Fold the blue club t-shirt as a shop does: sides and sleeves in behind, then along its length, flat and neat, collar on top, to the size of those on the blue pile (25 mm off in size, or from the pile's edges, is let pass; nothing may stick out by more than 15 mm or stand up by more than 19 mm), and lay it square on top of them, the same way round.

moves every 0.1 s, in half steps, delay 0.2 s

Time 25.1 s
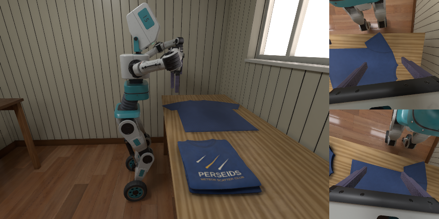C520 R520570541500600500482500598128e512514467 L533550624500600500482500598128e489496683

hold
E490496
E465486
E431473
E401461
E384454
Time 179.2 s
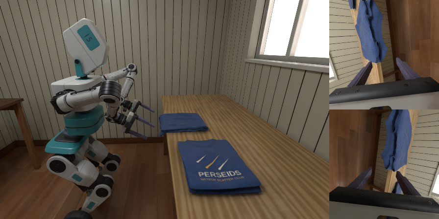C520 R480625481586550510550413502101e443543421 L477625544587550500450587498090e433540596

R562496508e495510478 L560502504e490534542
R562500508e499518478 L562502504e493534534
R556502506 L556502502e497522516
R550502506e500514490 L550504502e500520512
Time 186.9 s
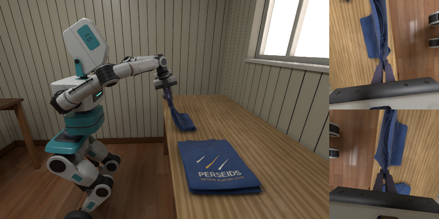C520 R512580483521597507597478506008e440527432 L509580546522597495402522495007e430526587

R504476498497502514500 L502476500499500514500
R500486502500500508500 L500486502500498508500
L498494500
R500500498
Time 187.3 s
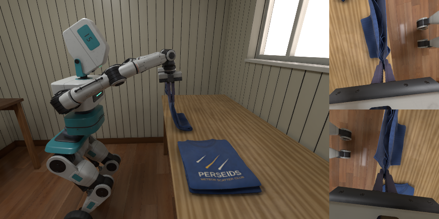C520 R513573483507599507600492506008e442530451 L509573546508600494400508495007e435529570

hold
hold
hold
hold
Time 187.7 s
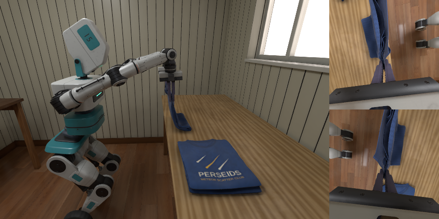C520 R513573483506600507600493506008e443531453 L509572546507600495400507494007e436530568

L500500502
L502500502
hold
hold
hold
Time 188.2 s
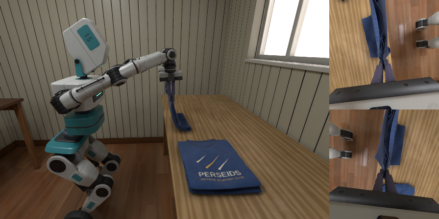C520 R513573483507600507600493506008e443531453 L510572546507600495400507494007e436530567

hold
L498498500
R498494500e498494508 L498492500e500492500
R498482500e498482508 L500482502e500482500
R500468500e500468504 L500468502e500468498
R500458500e500460506 L498458500e500460494
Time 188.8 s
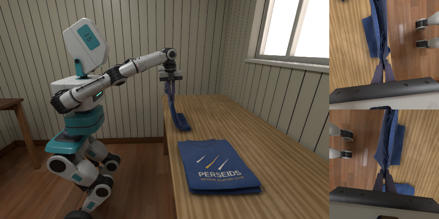C520 R513572483507600507600493506008e442531454 L509571546507600495400507494007e436530567

R498448500e499464522 L498448500e501462482
R498452500e499466520 L500452500e503464484
R498458498e500464512 L500456500e502464490
R500462500e500460500 L500462500e500462500
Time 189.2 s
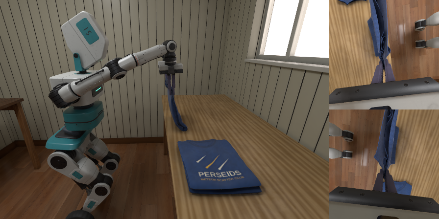C520 R513561483507600507600493506008e442523456 L509561546508600495400507494007e436522565

R500460500e500460502 L498460500e500460498
R500458498e500462504 L500460502e500460496
R498460500e500460500 L500460500e500458500
R498460500e500458498 L500460500e500458502
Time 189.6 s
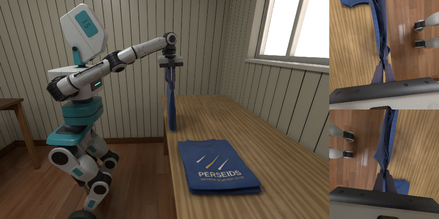C520 R513552483507600507600493506008e442514457 L509552546507600495400507494007e436513564

R500460500e500458498 L498460500e500458504
R500460500e500460500 L498460500e500460502
R498462498e500460498 L500460500e500460502
R498468500e501458484 L500468500e500460512
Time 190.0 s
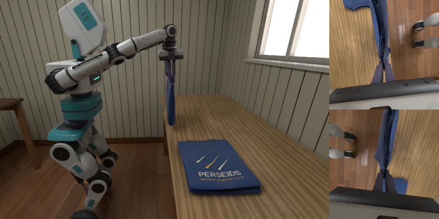C520 R513543483507600507600493506008e442505457 L509543546507600495400507494007e436504565

R500480500e501466478 L500480500e499466518
Re500484488 L500494500e500484510
Le498498500
hold
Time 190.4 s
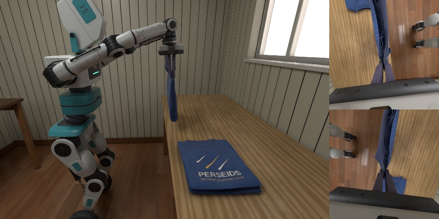C520 R513538483507600507600493506008e442496454 L510537546508600495400507494007e436496567

hold
hold
hold
hold
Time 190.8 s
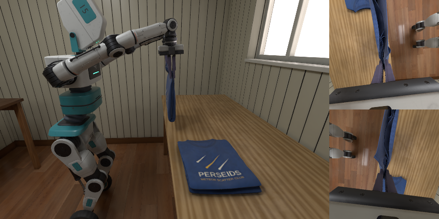C520 R513538483507600507600493506008e442496454 L510538546507600495400507494007e436495567

hold
hold
hold
hold
hold
